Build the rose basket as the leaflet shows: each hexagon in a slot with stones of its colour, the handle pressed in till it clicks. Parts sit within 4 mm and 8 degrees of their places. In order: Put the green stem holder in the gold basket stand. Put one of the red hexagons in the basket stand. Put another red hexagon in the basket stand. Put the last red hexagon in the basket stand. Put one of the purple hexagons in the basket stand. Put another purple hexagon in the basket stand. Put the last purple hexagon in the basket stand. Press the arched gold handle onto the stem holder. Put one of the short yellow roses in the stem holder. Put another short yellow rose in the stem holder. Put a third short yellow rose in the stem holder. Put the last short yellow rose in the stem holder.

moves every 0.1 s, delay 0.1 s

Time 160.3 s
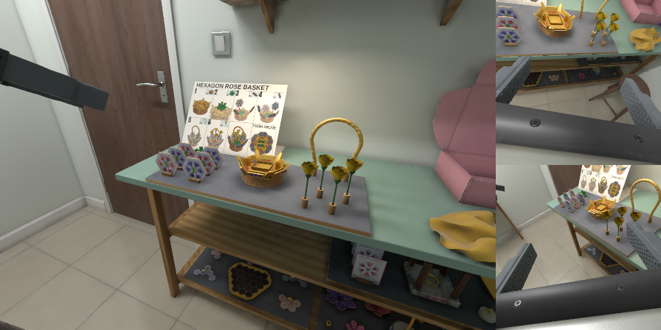C524 R562501279447526581583500555110e618545200 L448513320566548558570489429110e379547268 E535525

hold
R500499500 L500498500
R500495500e500495500 L500495500e500495500
R500489500e500489500 L500490500e500489499
R500484500e500484500 L500484500e500484499
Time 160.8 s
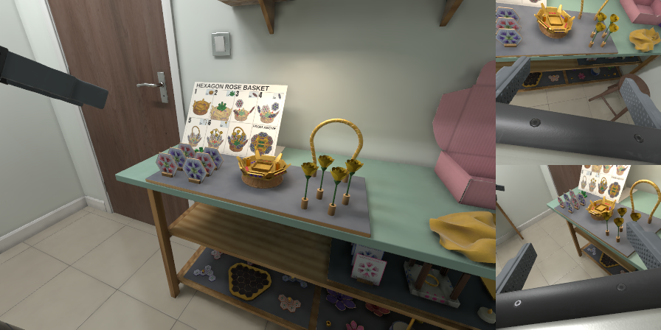C524 R562500279447526581583500555110e618544201 L448513320566548558570489429110e379547268 E535525

R500480500e500480500 L500479500e500480501
R500475500e500476502 L500475500e500476503
R500474500e500476503 L500475500e500476504
R500479500e500480501 L500479500e500480502
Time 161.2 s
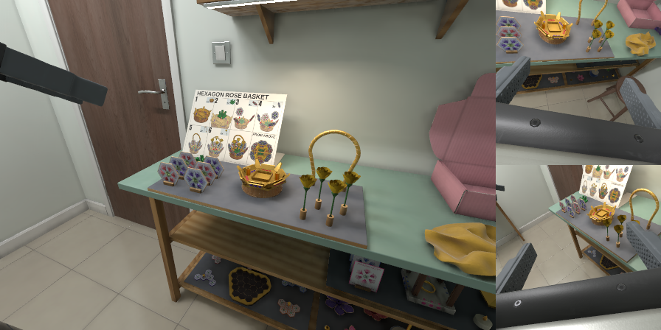C524 R562499279447526581583500555110e618543201 L448511320566548558570489429110e379546269 E535525

R500481500e500481500 L500481500e500481500
R500480500e500480500 L500480500e500480499
R500479500e500479499 L500480500e500479499
R500479500e500479500 L500479500e500479500
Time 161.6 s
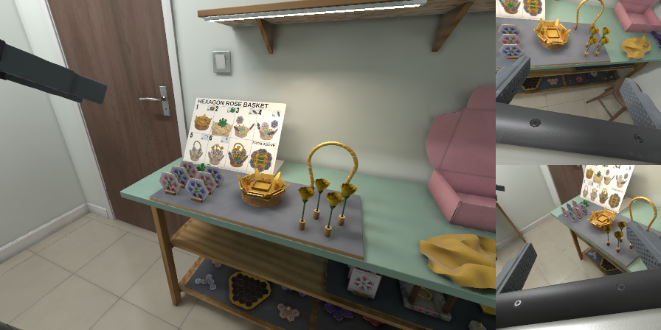C524 R562499279447526581583500555110e618543201 L448511320566548558570489429110e379546269 E535525

R500480500e500480499 L500480500e500480499
R500478500e500478500 L500478500e500478500
R500479500e500479500 L500479500e500479499
R500478500e500478500 L500478500e500478500
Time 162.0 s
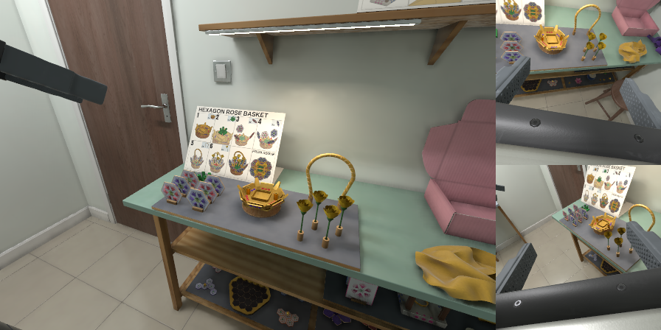C524 R562499279447526581583500555110e618544201 L448511320566548558570489429110e379546269 E535525

R500479500e500478499 L500478500e500478500
R500480500e500479500 L500479500e500479500
R500481500e500481500 L500481500e500481500
R500481500e500481500 L500482500e500482500
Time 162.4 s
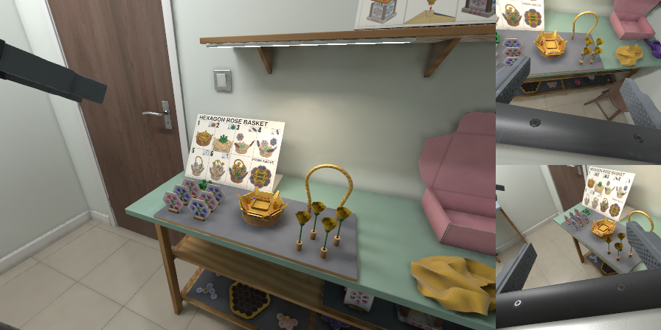C524 R562499279447526581583500555110e618543201 L448511320566548558570489429110e379546269 E535525

R500482500e500482500 L500483500e500483500
R500483500e500483500 L500483500e500483500
R500484500e500484500 L500483500e500483499
R500483500e500483499 L500483500e500483498
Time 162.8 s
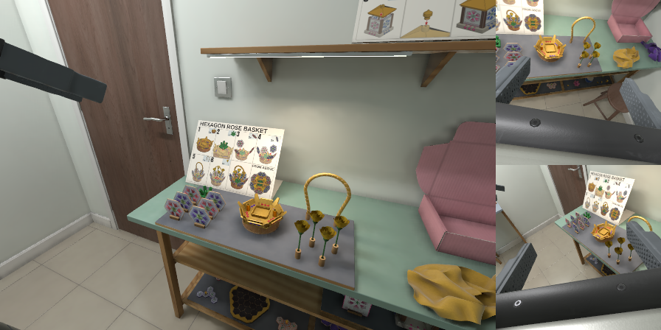C524 R562499279447526581583500555110e618543201 L448511320566548558570489429110e379546269 E535525

R500485500e500483497 L500485500e500483495
R500489500e500487496 L500489500e500487496
R500495500 Le500494497
hold
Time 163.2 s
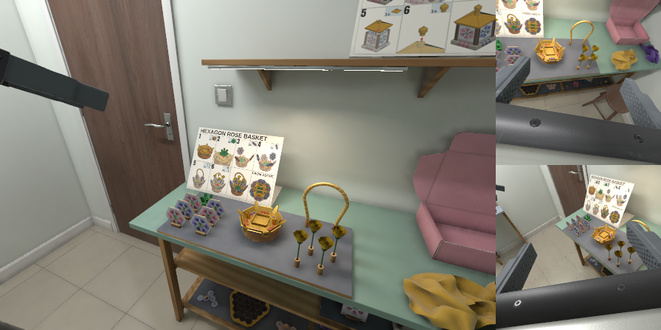C524 R562501279447526581583500555110e618545200 L448513320566548558570489429110e379548267 E535525

hold
L500499500
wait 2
E495512
E483539
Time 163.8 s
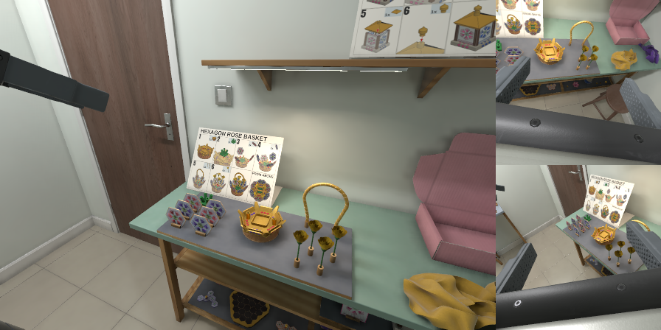C524 R562501279447526581583500555110e618545200 L448513320566548558570489429110e379547267 E535525

E468572
E455599
E451609
E455600
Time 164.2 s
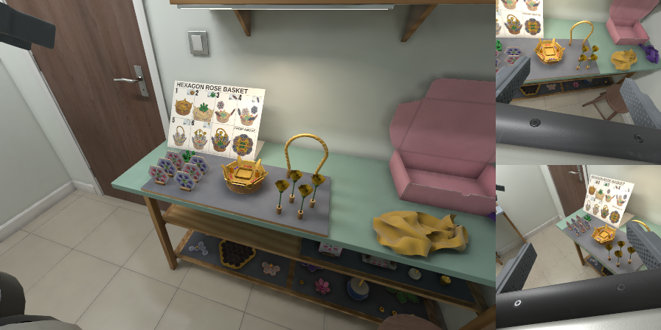C542 R554494289436526572575500566110e620537219 L436506314557548566579489440110e374540252 E527542

E468571
hold
hold
hold
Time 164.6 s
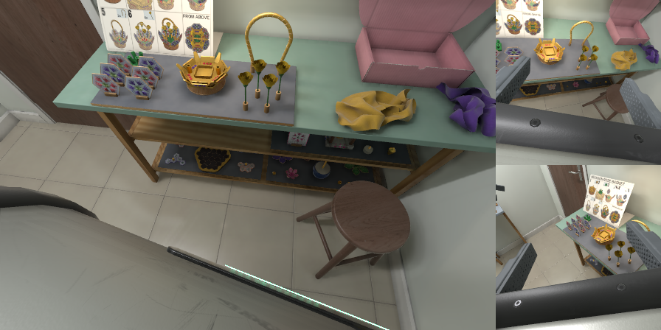C559 R545488300427526563565500576110e620531240 L424500309548548574586489451110e372534239 E519560

hold
hold
hold
R501501500500500500460 L500501501500500500460
R506508499498501499460 L503508505499500501460
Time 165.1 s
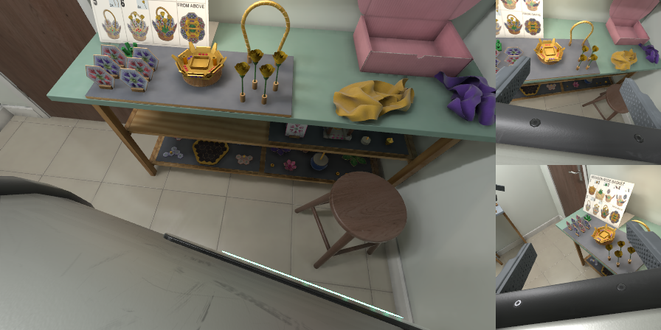C560 R544488301426526562565500576095e620531241 L424500309547548574587489451098e372534239 E519560

R511518499496502497460 L507516511497499502464
R517530498494503494480 L510527517495498503500
R521538498491505492500 L513535521494498504500
R523543498489506491500 L514541522492497506500e498492505
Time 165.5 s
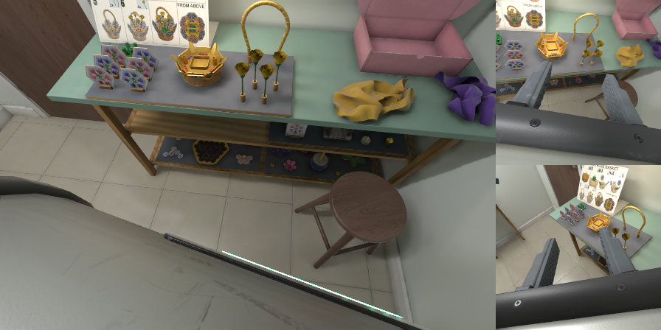C560 R551499300432537563569502573050e622534232 L428510316544555571588490454062e372532238 E519560

R524544497487506490500 L514544523491496507500e497489512
R524543497487507489500 L515546525490496507500
R523542497487507488500 L515546524490496508500
R522541497487507488500 L514545524490496508500
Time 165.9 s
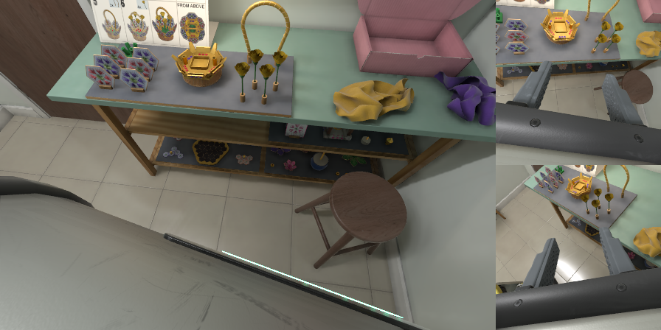C560 R561518299446558560576503565050e624534223 L434530326533569565591493460062e370526246 E519560

R523541497487507489500 L514545524489496507500
R523543496487506489500 L515545524490496507500
R524544495487506489500 L514544523491497507500
R523541496489506491500 L513540521492497506500
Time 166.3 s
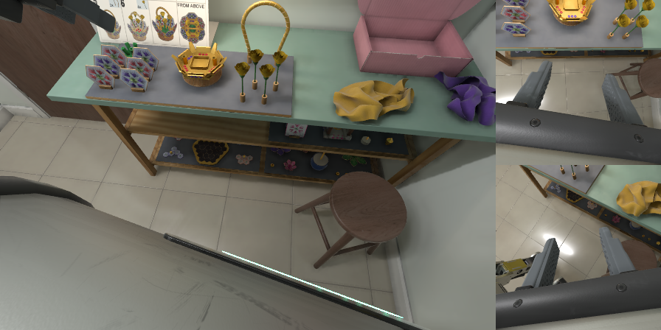C560 R571537297462577552582502557050e624534217 L440550336522581554594498465062e372522265 E519560

R520536497491505493500 L511535518494497504500
R514528497494503494500 L508527513496498503500
R509519498496502496500 L505518509498499502500
R505509499 L502509504
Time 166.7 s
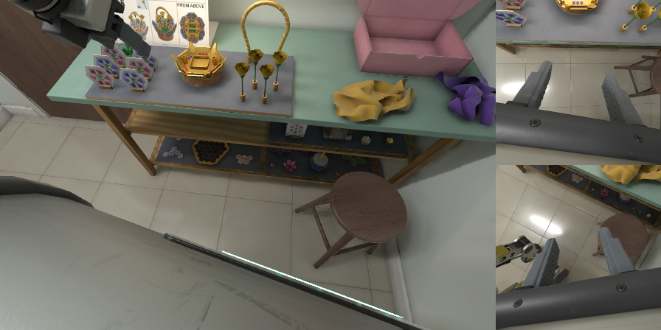C560 R578549296472584545585500553050e624534214 L444562342517585549595500468062e375524277 E519560

hold
hold
hold
B500500501
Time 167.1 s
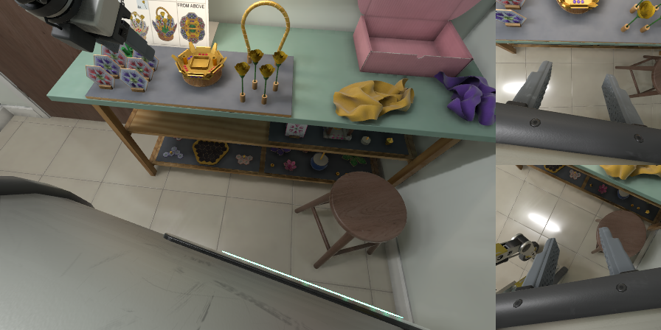C560 R579550296472585545585500552050e624534213 L444563342517585549595500468062e375524277 E519560

B503500507
B508500518
L500500501499500500500 B514500532
R499501502 B519501544
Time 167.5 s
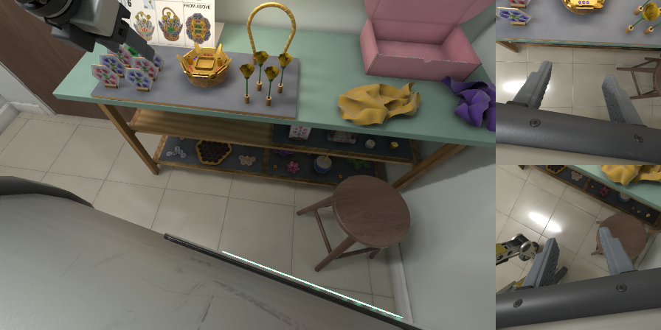C559 R578550296472585545585500552050e624534214 L444562342516586549595500468062e375524277 E519560

B523501555
L499501500 B527502563
B530502570
B531502574
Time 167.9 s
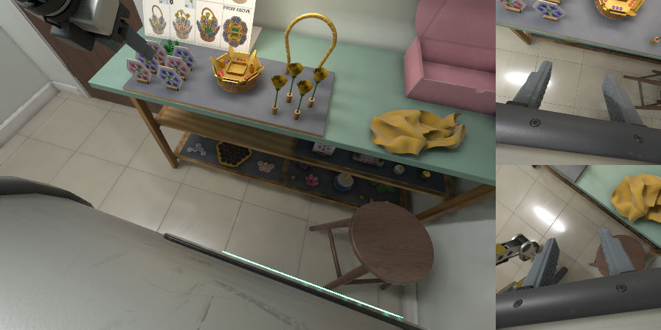C560 R578550296472585545585500552050e624534214 L444562342517586549595500468062e375524277 E519560

L499500500 B531502575
B531502574
B530502571
B527502565
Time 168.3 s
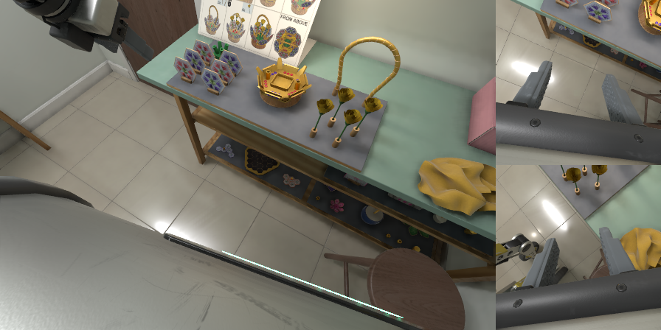C560 R578550296472585545585500552050e624534214 L444562342517586549595500468062e375524277 E519560

L500500500 B524502556
L500500500 B520501546
B515500535
L501500500 B509500522
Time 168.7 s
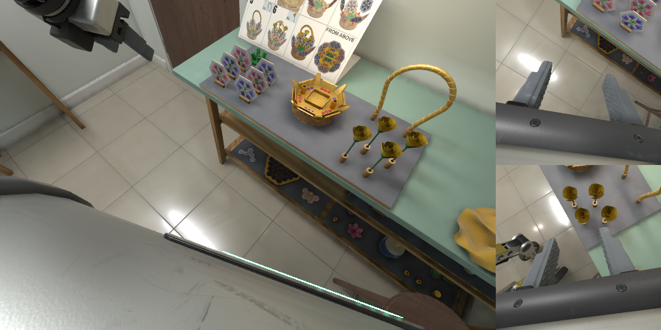C560 R578550296472585545585500552050e624534214 L444563342517586549595500468062e375524277 E519560

B504500509
R500499498 L501499499 B507500497
B519500488
B534499481
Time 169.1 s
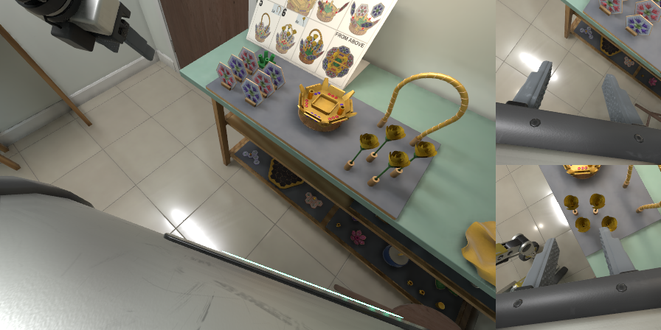C559 R578550296472585546585500552050e624534214 L444562343517586549595500468062e375525278 E519560

L501502504 B547499476
B556499471
R501501500 L501501501 B560499468
B561498468
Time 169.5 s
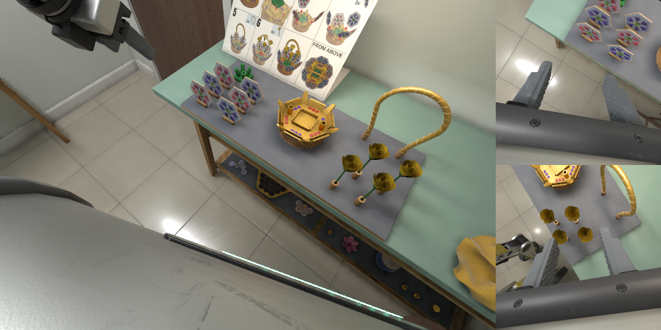C560 R578550296472585545585500552050e624534213 L445563343517586549595500468062e375525278 E519560

B559498469
B553498472
B543499477
B531499483
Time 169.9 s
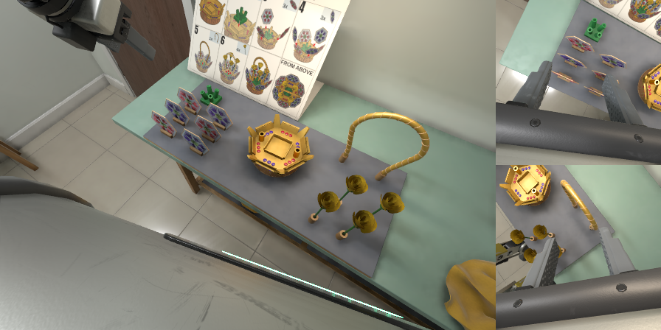C560 R578550296472585545585500552050e624534213 L444563343516586548595500468062e375524277 E519560

R499499499 L499499498 B517500490
L499499498
hold
hold
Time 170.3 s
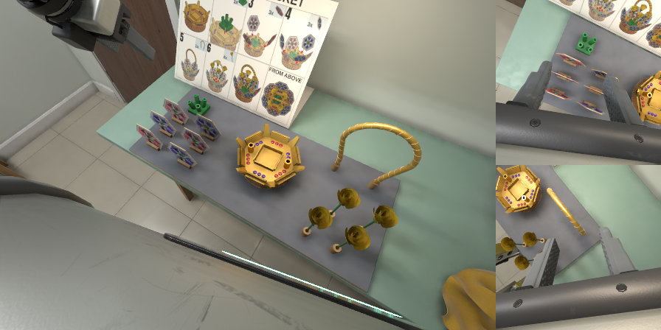C560 R578550296472585545585500552050e624534214 L444563343516586549595500468062e375525278 E519560

hold
hold
hold
hold
L504508505500501500500
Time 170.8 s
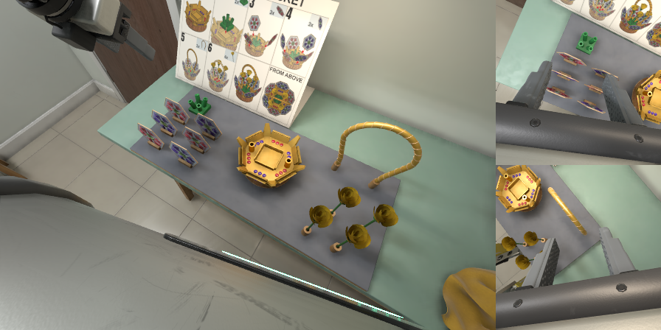C560 R578550296472585545585500552050e624534214 L444563343517586549595500468062e375524278 E519560

L508517511500502500500
L512528517500504500500
L514535521500505500500
L516540523500506500500
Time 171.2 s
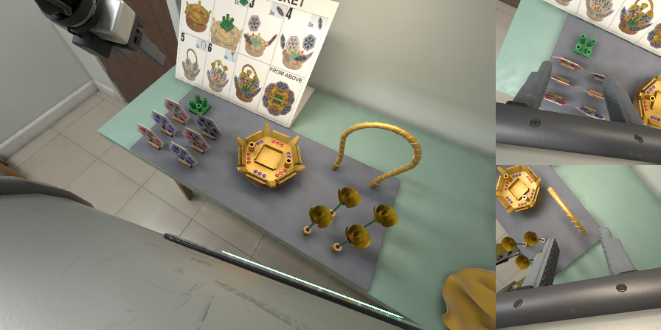C560 R578550296472585545585500552050e624534213 L448572348519586548593500464062e378528284 E519560

L517543524500508500500
L517545523500508500500
L517545523501508500500
L515541520501507500500
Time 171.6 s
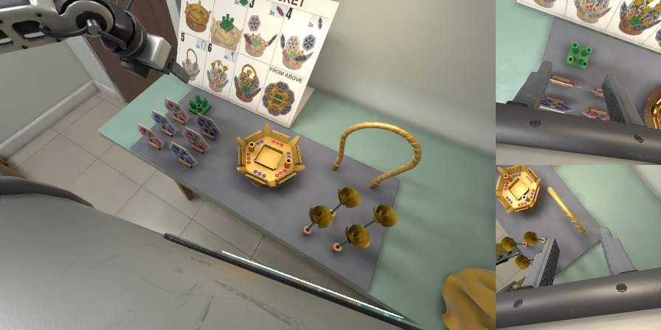C560 R578550296472585545585500552050e624534213 L455590358523586545589500454062e384536294 E519560

L512536517500505500500
L509527512500503500500
L505519508501502500500
L502509504
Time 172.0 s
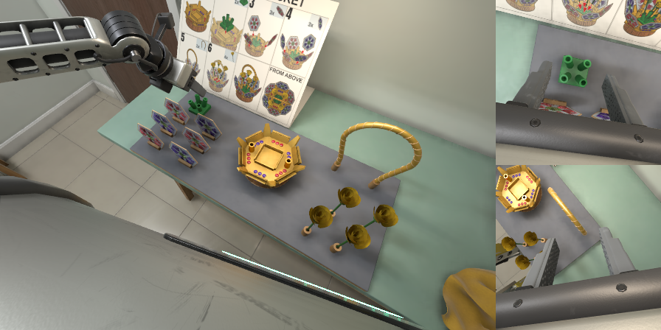C560 R578550296472585545585500552050e624534213 L460604365527586543586500448062e390542299 E519560

L501503501
hold
hold
L500508501e502498503
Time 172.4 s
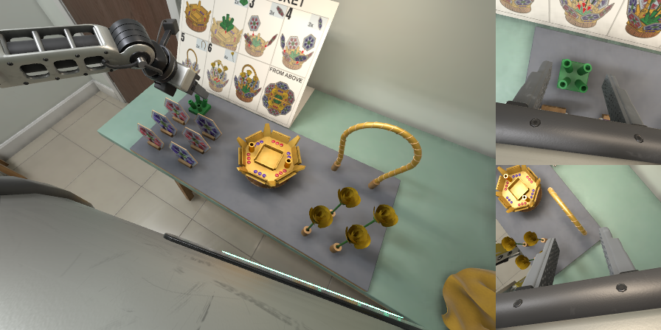C560 R578550296472585545585500552050e624534213 L461606365527586544585500448062e390542299 E519560

L501517502e505504504
L501521503e506507504
L501522502499500500500e506509503
L502519503
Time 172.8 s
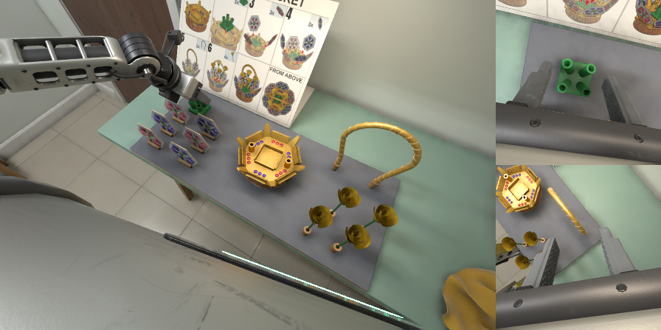C560 R578550296472585545585500552050e624534213 L461614366527586543585500448062e392545301 E519560

L501514502
L501508500
hold
L500500500
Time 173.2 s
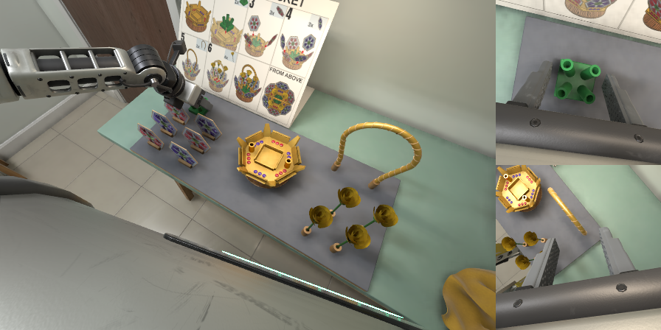C560 R578550296472585545585500552050e624534213 L461618367527586543585500448062e393547301 E519560

L500500500500500500460
L499500500500500500460
L500500500500500500460
L500500500500500500490
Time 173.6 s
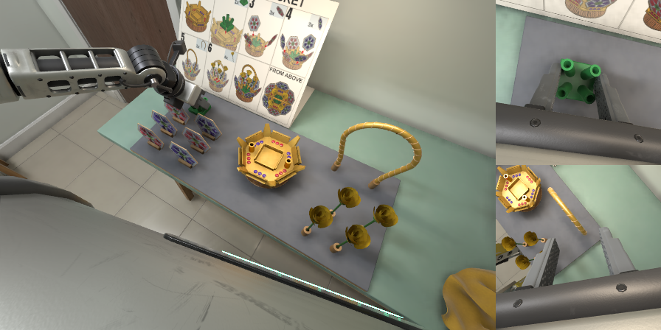C560 R578550296472585545585500552050e624534213 L461618367527586543585500448041e393547301 E519560

L500500500500500500490
L500500500500500500490
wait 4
L500490500
L500480500
L501474500500503500500
L503472498500506500500
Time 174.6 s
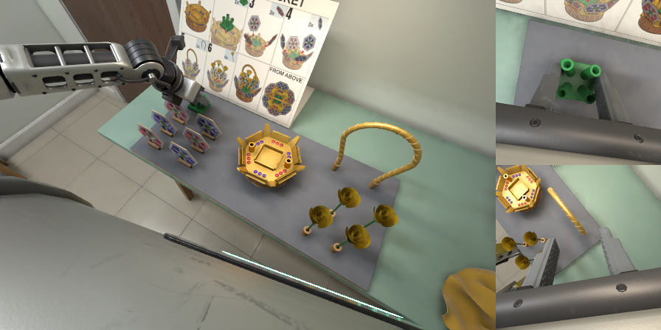C560 R578550296472585545585500552050e624534213 L461613367527586543585500447041e392544301 E519560

L508470493500511500500
L514470487500515500500
L519474482500518500500
L521479480500519500500
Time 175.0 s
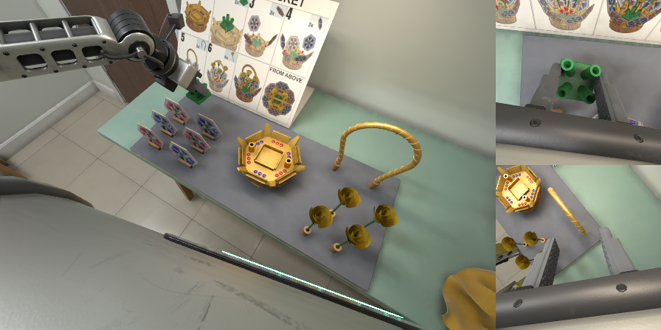C560 R578550296472585545585500552050e624534213 L466600363534586538574500433041e390540300 E519560

L523485478500519500500
L523489478500519500500
L523492477500519500500
L522494478500519500500
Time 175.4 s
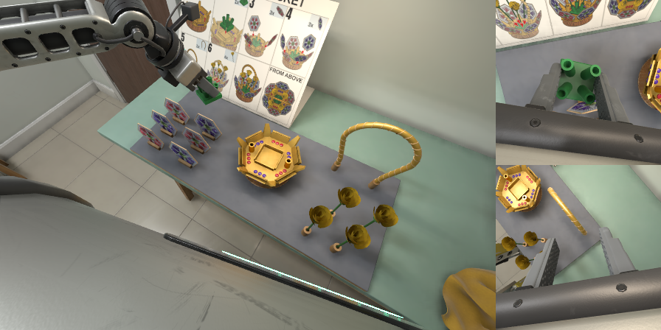C560 R578550296472585545585500552050e624534213 L475594353543586527552500415041e391539301 E519560

L522495478500519500500e507497508
L522496478499519500500e507499508
L521498478499519500500
L521500477500520500500
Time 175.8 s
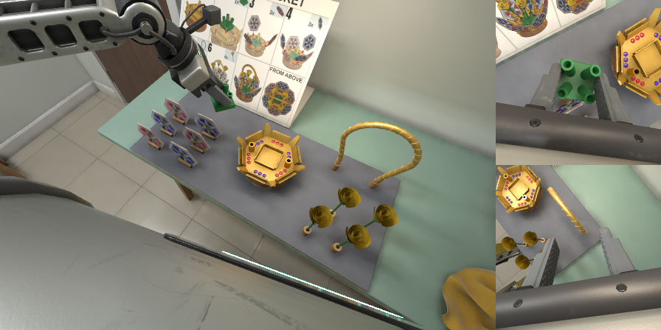C560 R578550296472585545585500552050e624534213 L485592344549586513525500403041e395540305 E519560

L521500478500520500500
L521501477499519500500
L522502477500519500500
L522503476500519500500
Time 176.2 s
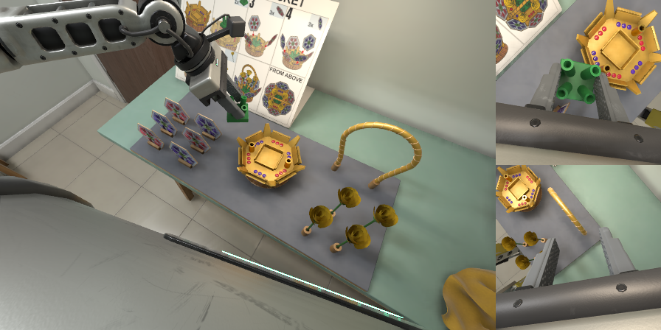C560 R578550296472585545585500552050e624534213 L494592334551586498496500400041e401542309 E519560

L523505475500519500500
L523507475500519500500
L523510475500517500500
L521512477499515500500
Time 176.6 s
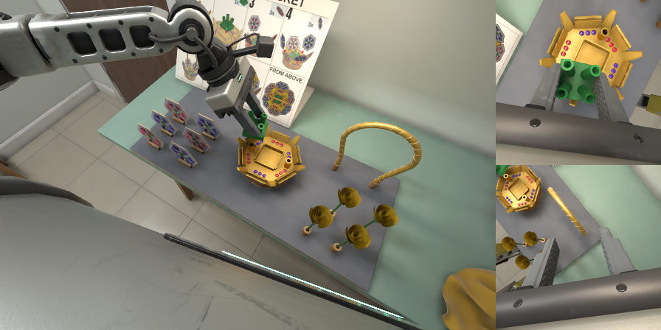C560 R578550296472585545585500552050e624534213 L504595323548586484468500405041e410546314 E519560

L516513484500511500500
L509513490500508500500
L504508495
hold
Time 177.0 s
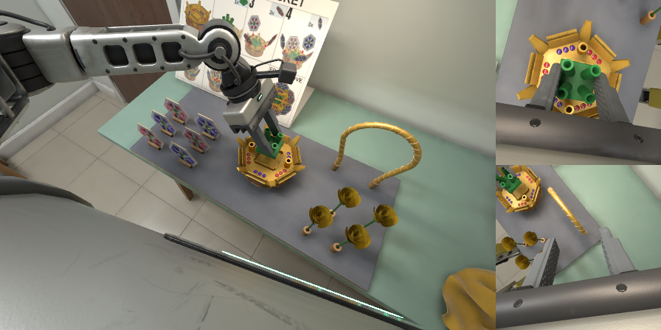C560 R578550296472585545585500552050e624534213 L510600317545586476453500411041e415549316 E519560

hold
hold
L499501501
L499503501
L499505501
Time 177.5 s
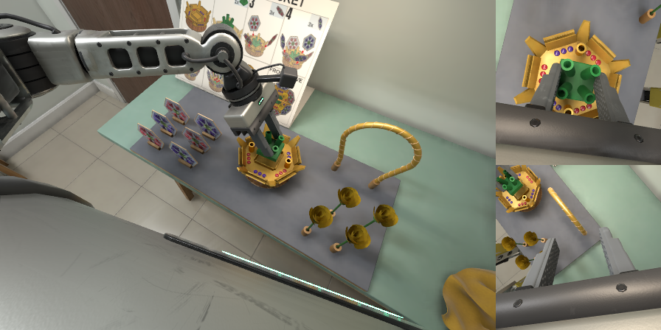C560 R578550296472585545585500552050e624534213 L510601317545586476454500411041e415549316 E519560

L500505500
L500505500
L500505500
L500505500
